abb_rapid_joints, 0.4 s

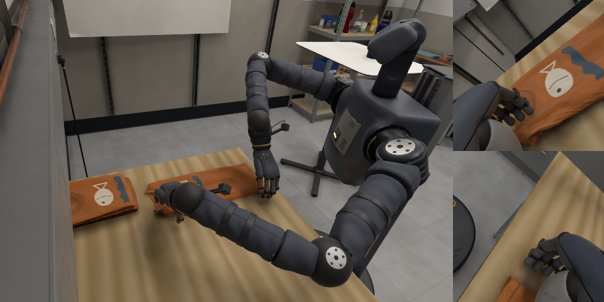R joints 101 14 -107 107 113 -49 -35, 358 72 30, 7 -14 -99, -46 88 -16, 55, tips 15 12 124, 21 81 125, 4 82 126, -13 82 121, -27 84 110. L joints 60 44 -52 76 98 -64 -45, 633 213 32, 9 -17 -98, -45 87 -19, 54, tips 15 -12 125, 21 -81 126, 4 -82 125, -13 -82 122, -27 -84 110. Torso joints 550. Base. Camera 545 794 637, -5 -83 -55, -99 0 11
T_ROB_R: MoveAbsJ [100.8,13.5,-107.0,107.0,112.5,-49.0,-34.6], vmax, fine, tool0;
T_ROB_R: g_MoveTo 54.6;
T_ROB_R: Set_thumb [15.2,11.9,124.2];
T_ROB_R: Set_index [20.6,81.5,125.3];
T_ROB_R: Set_middle [4.0,81.6,125.6];
T_ROB_R: Set_ring [-12.7,81.9,121.3];
T_ROB_R: Set_little [-27.4,84.4,109.7];
T_ROB_L: MoveAbsJ [60.5,44.2,-51.9,75.8,98.0,-63.8,-45.5], vmax, fine, tool0;
T_ROB_L: g_MoveTo 54.0;
T_ROB_L: Set_thumb [15.1,-12.4,124.5];
T_ROB_L: Set_index [21.1,-81.3,125.6];
T_ROB_L: Set_middle [4.2,-81.5,125.4];
T_ROB_L: Set_ring [-12.6,-81.7,121.6];
T_ROB_L: Set_little [-27.4,-84.2,109.6];
Set_torso [550.0];
Set_base [0.0,0.0,0.0];

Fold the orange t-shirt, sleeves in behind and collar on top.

T_ROB_R: MoveAbsJ [99.3,14.2,-106.2,107.3,112.4,-47.3,-35.1], vmax, fine, tool0;
T_ROB_R: g_MoveTo 55.1;
T_ROB_R: Set_index [20.4,81.3,125.1];
T_ROB_R: Set_middle [4.0,81.8,125.6];
T_ROB_R: Set_ring [-12.5,81.5,121.5];
T_ROB_R: Set_little [-27.2,84.4,109.7];
T_ROB_L: MoveAbsJ [62.7,44.1,-53.7,75.7,95.6,-66.8,-43.0], vmax, fine, tool0;
T_ROB_L: g_MoveTo 54.7;
T_ROB_L: Set_thumb [15.1,-11.6,124.6];
T_ROB_L: Set_index [21.0,-81.1,125.6];
T_ROB_L: Set_middle [4.1,-82.1,125.3];
T_ROB_L: Set_ring [-12.6,-81.3,121.3];
T_ROB_L: Set_little [-27.3,-84.3,109.6];
